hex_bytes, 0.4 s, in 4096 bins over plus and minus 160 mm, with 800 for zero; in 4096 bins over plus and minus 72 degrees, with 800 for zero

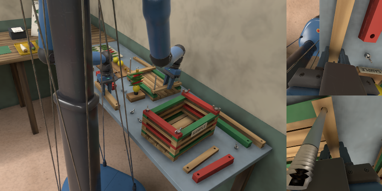R 197 772 1302, -18 98 -12, 56 0 -83, 29. L -166 811 1252, 0 100 0, 85 0 52, 29. Base. Camera 843, 4 55 84, 100 -7 0

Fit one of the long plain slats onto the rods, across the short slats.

8248018AA7FF8078008DE8018098038057FF801FFF800800800
